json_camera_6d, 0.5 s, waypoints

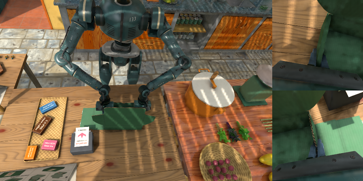R -210 188 1068, -7 91 42, -99 -3 -12, 3. L 33 176 1101, -8 83 55, -99 -2 -12, 9. Base. Camera 1023, 12 -57 -81
{"right": {"position": [-0.210, 0.188, 1.068], "rotation": [0.095, 0.421, -0.902, -0.993, -0.028, -0.118], "gripper": 0.003}, "left": {"position": [0.033, 0.176, 1.101], "rotation": [0.086, 0.556, -0.827, -0.993, -0.021, -0.117], "gripper": 0.009}, "base": [0.000, 0.000, 0.000]}

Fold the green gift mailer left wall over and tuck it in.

{"right": {"position": [-0.212, 0.189, 1.071], "rotation": [0.100, 0.423, -0.901, -0.991, -0.038, -0.128], "gripper": 0.000}, "left": {"position": [0.033, 0.183, 1.105], "rotation": [0.096, 0.496, -0.863, -0.993, -0.009, -0.115], "gripper": 0.008}, "base": [0.000, 0.000, 0.000]}
